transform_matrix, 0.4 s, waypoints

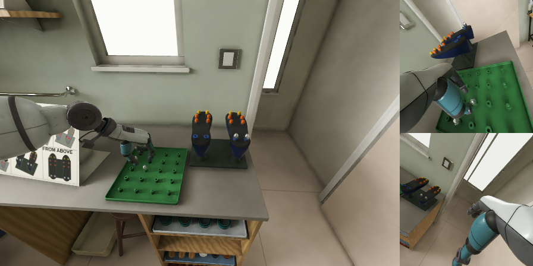R 469 -433 469, 0 0 -100, 100 0 0, 119, tips 21 -14 152, 30 130 154, 6 130 155. L 666 253 70, 1 -1 -100, -50 87 -2, 16, tips 21 -32 153, 23 -83 155, 9 -54 93. Base. Head 3 36. Camera 243 5 515, 81 4 -59, 5 -100 0
right matrix: -0.001 1.000 0.002 0.469 1.000 0.001 -0.002 -0.433 -0.002 0.002 -1.000 0.469; gripper: 0.119; thumb: 0.021 -0.014 0.152; index: 0.030 0.130 0.154; middle: 0.006 0.130 0.155
left matrix: -0.866 -0.501 0.011 0.666 -0.501 0.865 -0.013 0.253 -0.003 -0.016 -1.000 0.070; gripper: 0.016; thumb: 0.021 -0.032 0.153; index: 0.023 -0.083 0.155; middle: 0.009 -0.054 0.093
base: 0.000 0.000 0.000
head: 0.053 0.628

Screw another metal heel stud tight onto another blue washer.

left matrix: -0.869 -0.495 0.010 0.665 -0.496 0.868 -0.013 0.253 -0.002 -0.017 -1.000 0.057; thumb: 0.021 -0.033 0.153
